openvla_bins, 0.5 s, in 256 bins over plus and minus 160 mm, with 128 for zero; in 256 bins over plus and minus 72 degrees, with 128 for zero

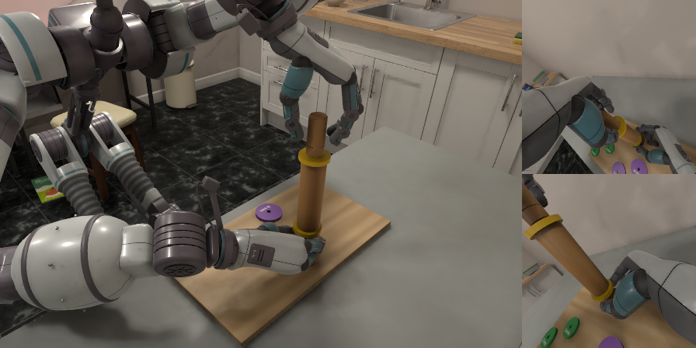R 83 121 782, 47 -1 88, 84 30 -45, 11, tips 23 36 153, 25 79 155, 9 56 79. L 89 -70 666, -3 84 55, -100 0 -6, 39, tips 21 -28 153, 34 -88 155, 9 -88 154. Camera 1411, 2 -84 -55

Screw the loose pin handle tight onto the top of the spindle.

128 128 128 128 128 128 0 129 128 128 128 128 128 128 128 128 129 127 129 130 56 80 84 128 128 128 128 128 128 128 128 128
